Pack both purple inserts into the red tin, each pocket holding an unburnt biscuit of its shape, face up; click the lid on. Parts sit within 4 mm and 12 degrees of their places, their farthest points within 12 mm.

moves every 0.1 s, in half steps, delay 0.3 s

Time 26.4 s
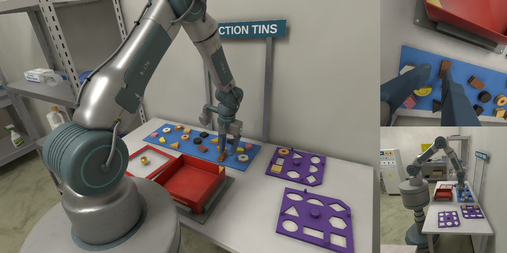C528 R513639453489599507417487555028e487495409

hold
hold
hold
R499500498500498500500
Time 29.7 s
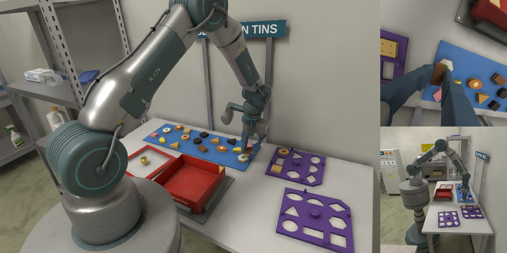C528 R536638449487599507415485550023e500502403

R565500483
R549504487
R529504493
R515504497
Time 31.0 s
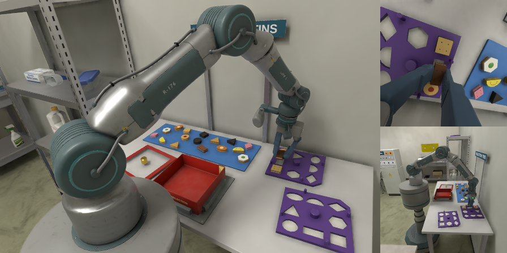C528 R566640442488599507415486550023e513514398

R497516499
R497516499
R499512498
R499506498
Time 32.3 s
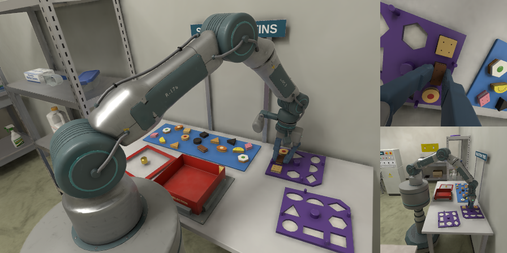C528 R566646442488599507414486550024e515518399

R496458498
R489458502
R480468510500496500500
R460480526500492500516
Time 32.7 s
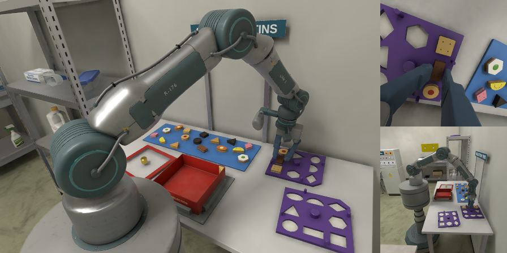C528 R566643442488599506414487549026e514516399

R435490543499486498500
R416496554499484498500
R407496559499482498500
R407496560501482497500
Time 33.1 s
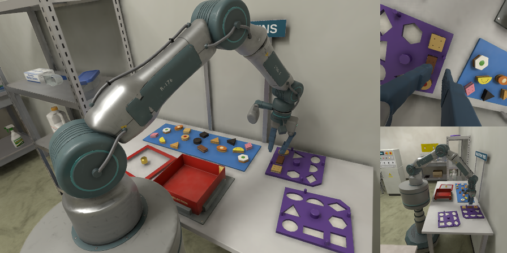C528 R560636446488599506412487546026e510511399

R408498559501480497500
R408498559499480498500
R407498559499482498500
R409500560499482498500
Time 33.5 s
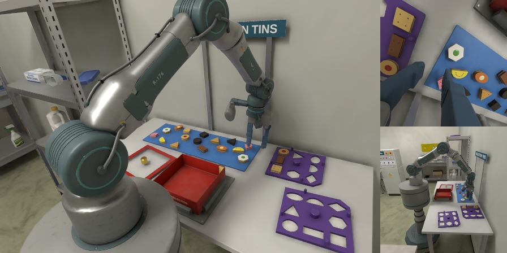C528 R541636459490599504406489534042e500507408

R409502559500482500500
R411504556500482500500
R419506551502484498500
R433506543502486498500
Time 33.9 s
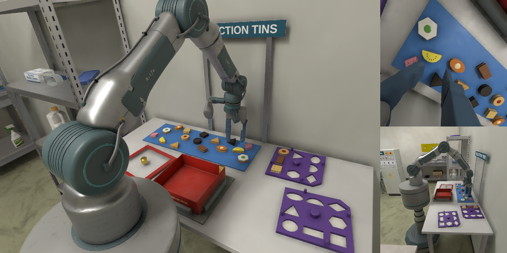C528 R524637471491600502403491522042e489505416

R450504532502490500500
R468500520500494500500
R483498510
R492498503
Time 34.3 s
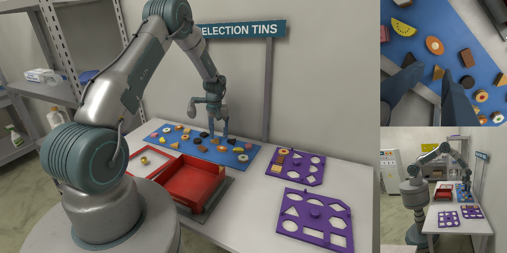C528 R506639483493600500401493509042e479506424

hold
hold
hold
hold
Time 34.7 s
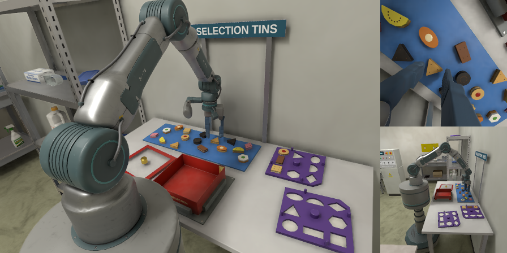C528 R503639486493600500400493507042e476507426

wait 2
R500496498
hold
R500498498
hold
R500498498502498500500
R500500498502496500500
R498504496500494500500
R498510496500494502500
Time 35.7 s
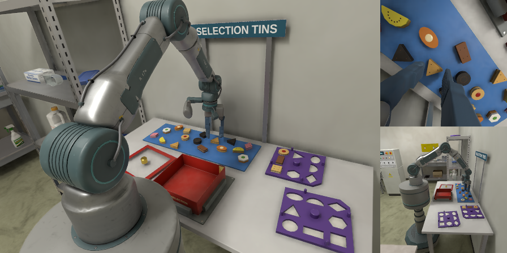C528 R503639486493600500401493507042e476507426

R498516498500494502500
R500520498500494500500
R500522496
R498516498
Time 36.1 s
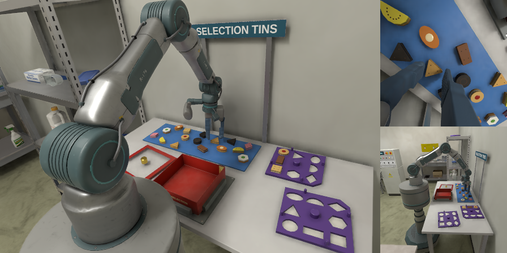C528 R503641485492600501400492503042e477508426

R498510498
hold
R500500498
R500498498500500500492
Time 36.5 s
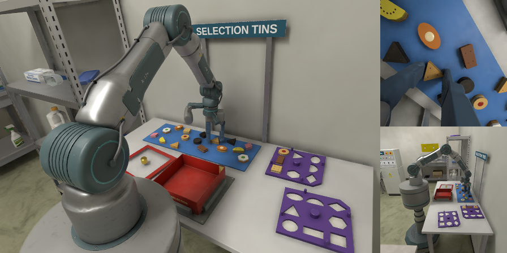C528 R503645485492600500400492500042e478511427

hold
hold
hold
R498496498
R498488498
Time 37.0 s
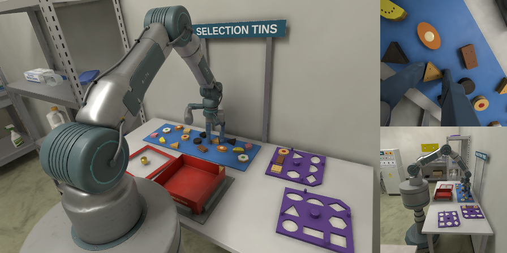C528 R503646485492600500400492501040e478512428

R500478498500500500497
R506468494500498500500
R518462489500496500500
R543468477502492500500
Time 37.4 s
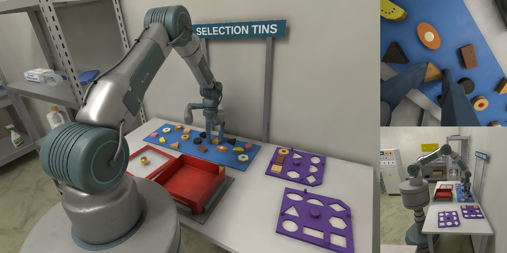C528 R503646485492600500400492501037e478511427

R569480462500486500500
R588490452500484500500
R595496451500482500500
R597498447500482500500
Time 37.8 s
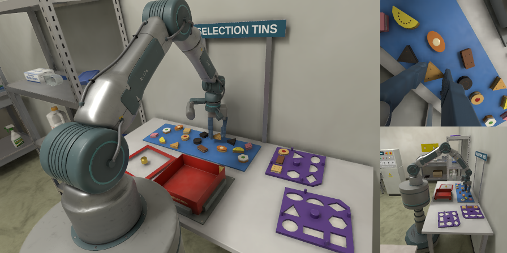C528 R508639483492600500400492497037e479507424

R597496449500482500500
R595498448500482498500
R595498448498482498500
R596496448498482498500
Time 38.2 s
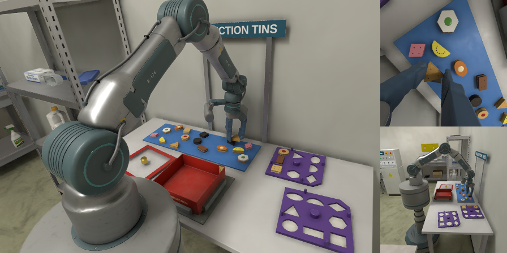C528 R528638472491600499402491484037e490508418

R596498449500482498500
R597498450501482498500
R596496448500482500500
R591496451500482500500
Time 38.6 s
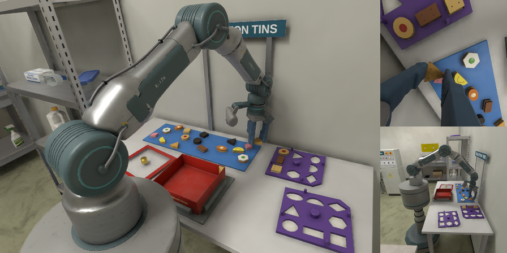C528 R549638461492600498405491471037e502513411

R584500455499484497500
R568502463499486497500
R551504471501490498500
R532504480501494498500
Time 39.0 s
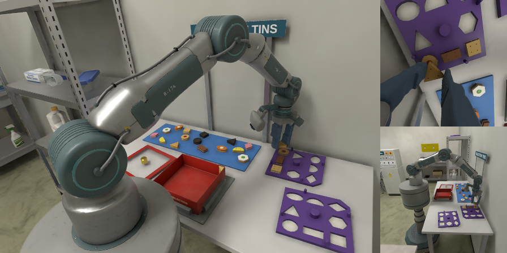C528 R570638450491600497410491458037e512521404

R514504489
R504502497499498497500
R498502499
hold
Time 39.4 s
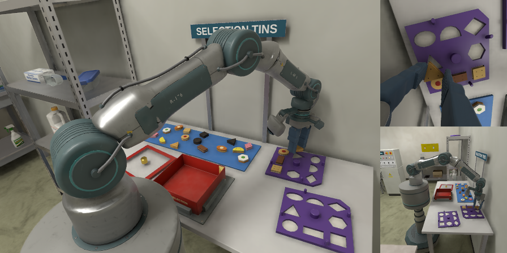C528 R582639444492600497413491451037e518528401

hold
hold
R498498499
hold
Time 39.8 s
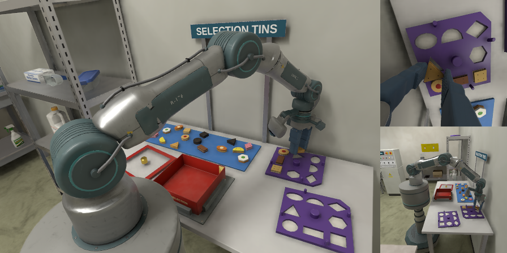C528 R583640443493600496414492450037e518529401

R497500496
R497504496500502500500
R499510497
R498516499500502500500
R498516499
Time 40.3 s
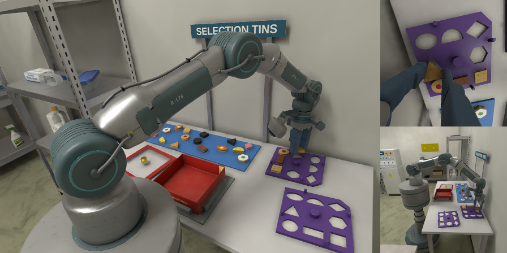C528 R583641443493600496414492450037e518529401

R498514499
R498508499
R496504498
hold
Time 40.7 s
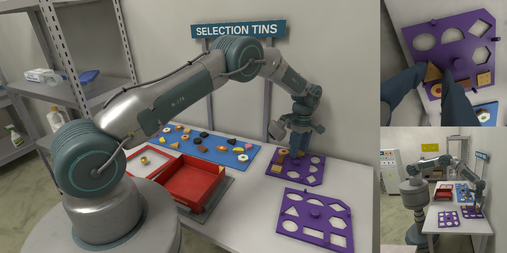C528 R583644443492600496413491451037e519532401

hold
hold
R498498499
R498498499500500500503
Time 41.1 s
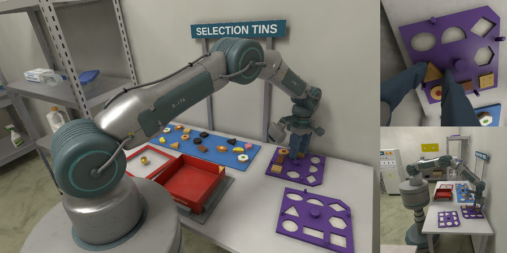C528 R583646443493600496413492451037e519533401

hold
R496494498
R496486498
R498476499
R496464498
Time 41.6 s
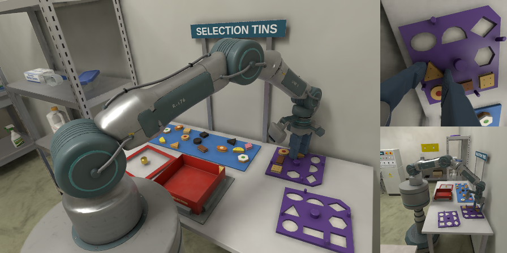C528 R583646443492600496413491451040e519533401

R493456501
R477460510500498500500
R456472520500496500504
R432484534500494500500
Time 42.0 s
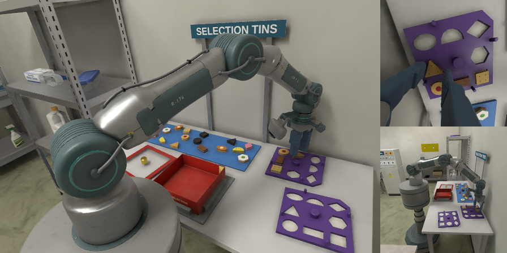C528 R583641443493600496413492451040e518530401

R415492543500494500500
R406498546500494500500
R404498547500492500500
R404496548500492500500
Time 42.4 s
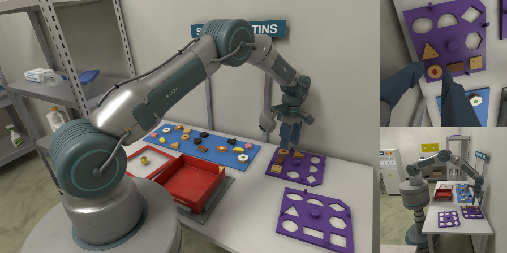C528 R573636449493600496415492448044e513522403

R405496548500492500500
R405496546502492501500
R404496548501492503500
R404496549499492502500
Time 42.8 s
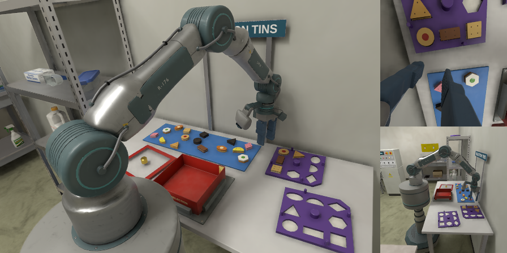C528 R553636460494600496418492444044e503514410

R405498549500492500500
R405496547502492501500
R405496547502492501500
R405498548500492500500
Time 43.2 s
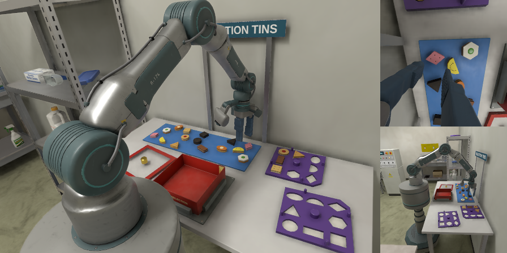C528 R532636470494600495421492439044e493510417

R405498549500492500500
R404498548502492501500
R406496546502492501500
R406496548502492501500
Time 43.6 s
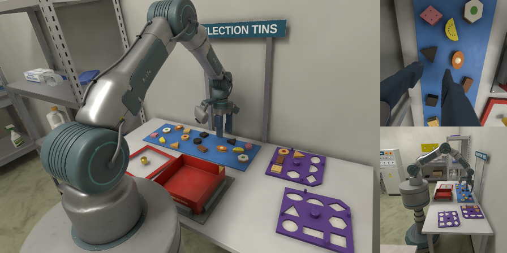C528 R512636481495600495425492434044e482508423

R406498548500492500500
R407498547500492500500
R406498546501492501500
R406498548501492501500
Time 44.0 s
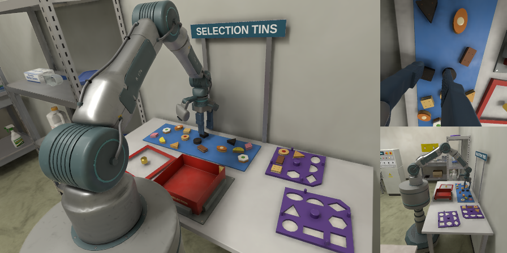C528 R492636492495600495429493430044e470508429

R406500548501492501500
R407502548500492500500
R409504546500492500500
R417504542501494501500
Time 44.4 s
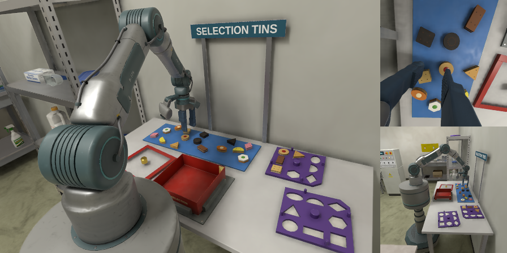C528 R472636503495600494434493425044e459511434

R425506536501494502500
R443504528501494502500
R460502521
R478500511
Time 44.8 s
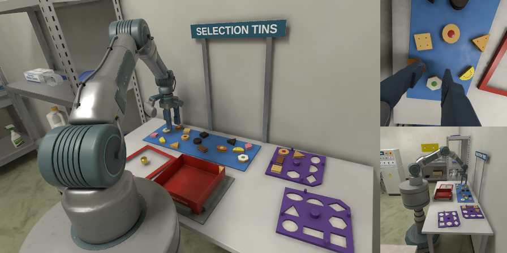C528 R453638513496600494438492422044e448517439

R490498503
hold
hold
hold
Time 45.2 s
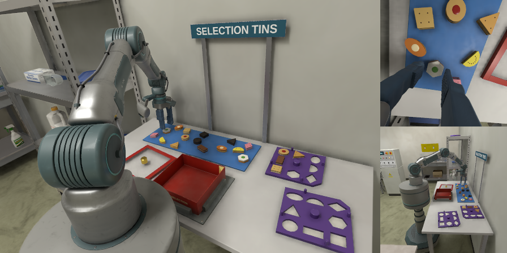C528 R445639517496600494439492421044e442522442

hold
hold
R503496497
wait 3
R501506494500498500500
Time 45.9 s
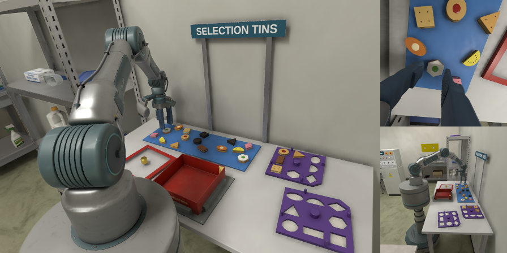C528 R445639518495600494439492421044e442522442

R501514494
R501522494
R502524496
R502520496
R500512497
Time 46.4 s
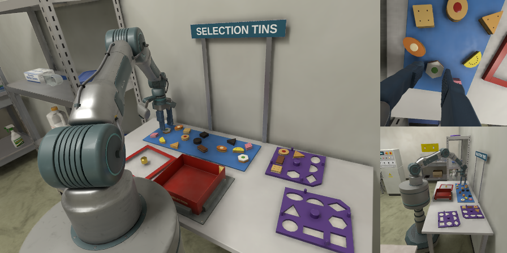C528 R445641517495600494440492420044e442523442

R500504497
R500500497
R500498497500500500492
hold
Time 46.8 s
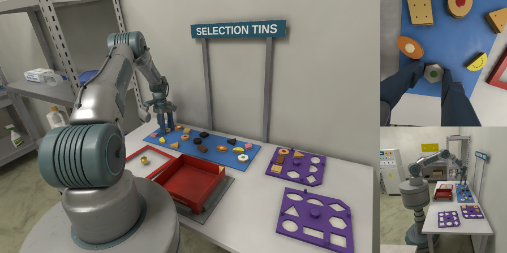C528 R445645517495600494440492420044e442526443

hold
hold
R502496496
R502488496
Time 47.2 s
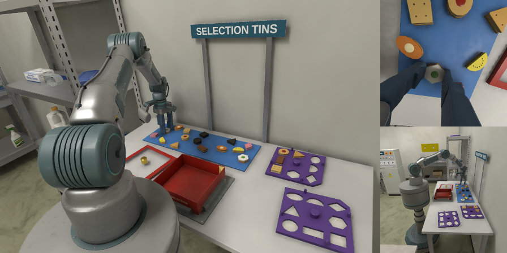C528 R445646517495600494440492420039e442526443

R503478498
R505466496
R511460491
R528468475500502500500
R550480457500506500500
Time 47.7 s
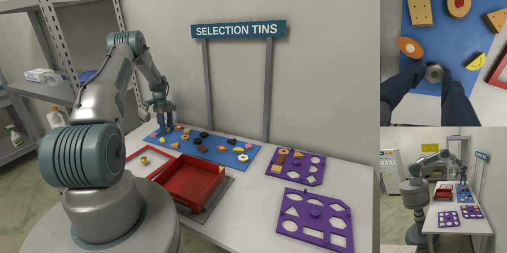C528 R445644517495600494440492420038e442525443

R572490442500508500500
R584494432498508501500
R589498429498508501500
R588496430500508500500
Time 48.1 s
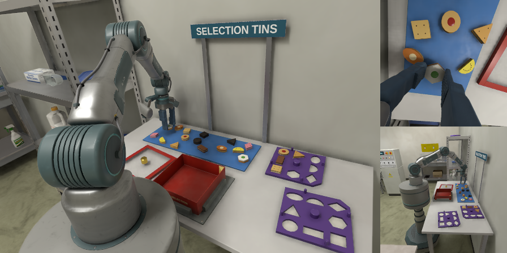C528 R449638513496600494439492421038e446517440

R587496429500508500500
R587496429499508499500
R589498430499508499500
R588498429499508499500
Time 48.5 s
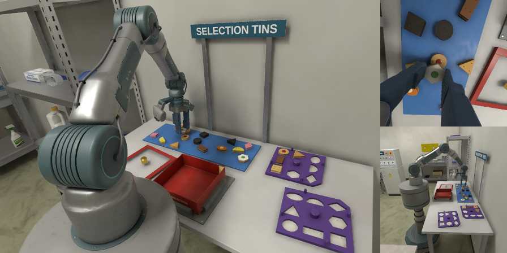C528 R469638498494600494434492425038e457508433

R588498429500508500500
R588498429500508500500
R589496429499508499500
R588496431498508499500
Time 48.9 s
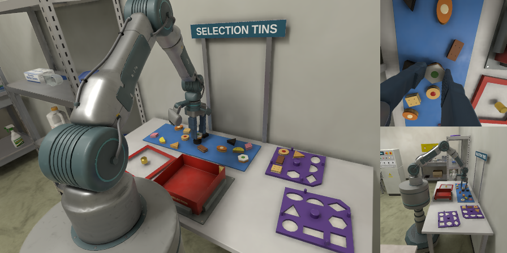C528 R486638484494600495430492429038e468503426

R585498431498508499500
R586498431498508499500
R586498431500508497500
R585498429500508497500
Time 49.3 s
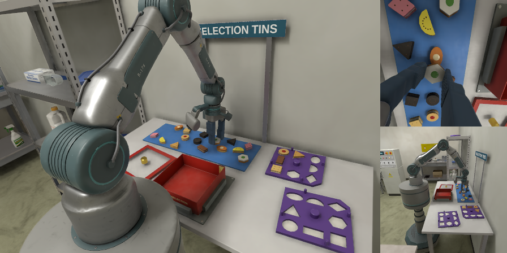C528 R507638467493600495425492434038e480500419

R586496429498508499500
R586496429498508499500
R586498431500508500500
R585498432501508498500
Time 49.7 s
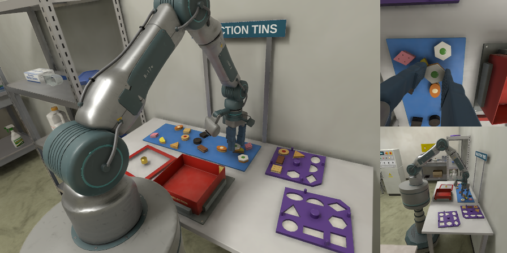C528 R526638452493600495422492439038e491500410

R584498431499508497500
R583496430498508499500
R581496435498508499500
R575500440499506497500
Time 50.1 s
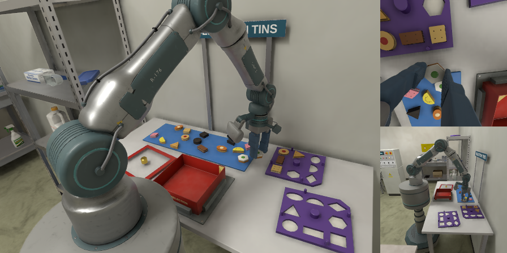C528 R545638437493600496418492443038e502501401

R561502450499504497500
R545502461498504499500
R527504476
R514506487501502498500
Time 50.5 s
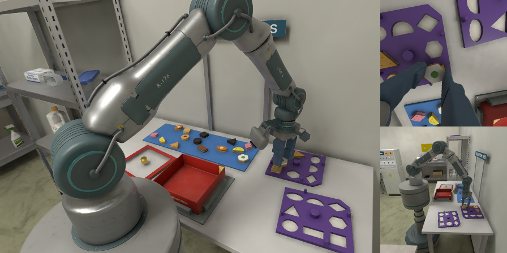C528 R561638425492600496415491448038e511505392

R504504493
R499502497
hold
hold
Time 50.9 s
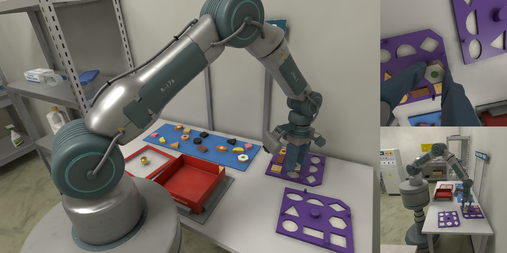C528 R571640417493600496414492450038e515508389

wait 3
R496498500
R493498501
hold
hold
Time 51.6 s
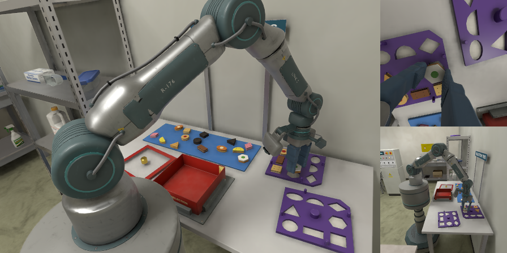C528 R571640417493600496414492450038e515509389

hold
R498502499
R496508498
R496514500
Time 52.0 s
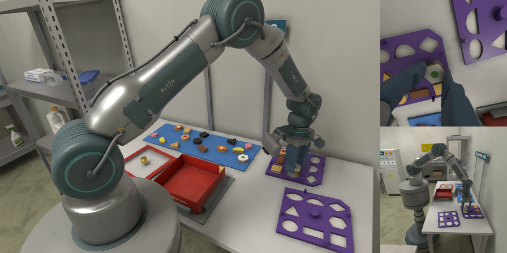C528 R570640417493600496414492450038e515508389

R496516500
R496516498
R498512499
R498506499
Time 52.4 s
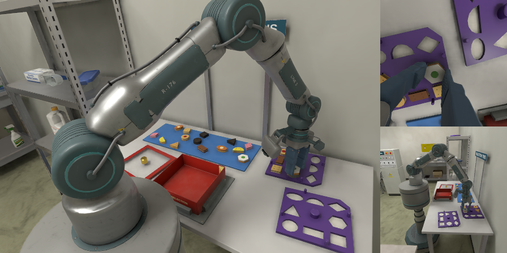C528 R570643417493600496414492450038e516510389

R498502499
hold
hold
hold
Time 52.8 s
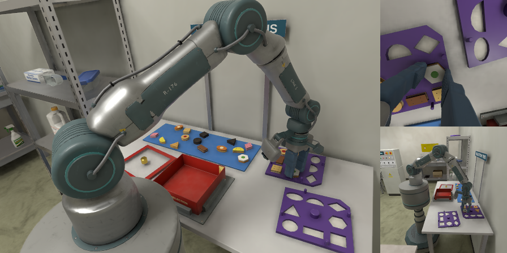C528 R570646417493600496414492450038e517512390

R498496499500500500503
hold
R496492498
R496484498
R497470501
R497458501
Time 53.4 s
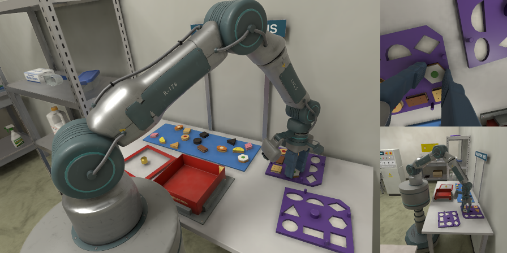C528 R570646417493600496414492450041e517512390

R491456504
R482466513
R465480531500502500513
R444490549
